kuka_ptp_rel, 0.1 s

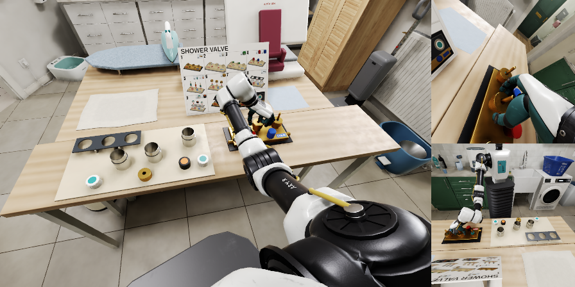R joints 41 19 60 -23 -109 99, 491 -493 63, 0 0 -100, -48 -88 0, 52, tips 15 13 124, 24 80 126, 6 80 126, -10 41 58, -22 41 52. Torso joints 335. Base. Camera 82 -42 630, 54 -32 -78, -48 -88 2

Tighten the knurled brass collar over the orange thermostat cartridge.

PTP_REL {A1 -4.05, A2 1.58, A3 6.17, A4 3.18, A5 3.97, A6 -8.36}
GRIP(53.0)
SET_little({little_x 1.1, little_y -1.9, little_z 1.3})
